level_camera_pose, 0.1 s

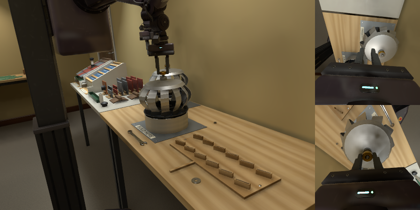R 11 159 1046, 0 100 0, -99 0 13, 31. L -45 95 1395, 0 100 -1, 89 0 46, 22. Base. Camera 1183, -2 29 96, 100 8 0
R503540512500600500401500513031 L489524599500600499589500546022 B500500500

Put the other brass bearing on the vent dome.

R503542512500600501401500513020 L489524599500600500589500546022
